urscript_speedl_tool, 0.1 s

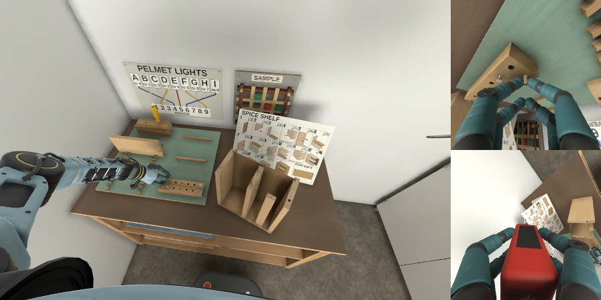R 438 189 179, 8 78 62, -72 48 -50, 33, tips 20 -23 130, 19 26 130, -19 23 130, -19 -25 131. L -284 748 425, 43 84 32, -60 0 80, 4, tips 18 9 131, 19 -11 131, -19 -7 130, -19 6 131. Base. Head 8 52. Camera 817, 0 79 62, 100 0 0

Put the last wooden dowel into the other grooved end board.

speedl(in_tool([0.000, 0.000, 0.000, 0.00, 0.00, 0.00]), a=5) # right
rq_move(212) # right
set_thumb([0.000, 0.000, 0.000]) # right
set_index([0.000, 0.000, 0.000]) # right
set_middle([0.000, 0.000, 0.000]) # right
set_ring([0.000, 0.000, 0.000]) # right
speedl(in_tool([-0.034, 0.002, -0.057, 0.00, 0.00, 0.00]), a=5) # left
rq_move(255) # left
set_thumb([0.000, 0.000, 0.000]) # left
set_index([0.000, 0.000, 0.000]) # left
set_middle([0.000, 0.000, 0.000]) # left
set_ring([0.000, 0.000, 0.000]) # left
set_base([0.000, 0.000, 0.00])
set_head([0.00, 0.00])
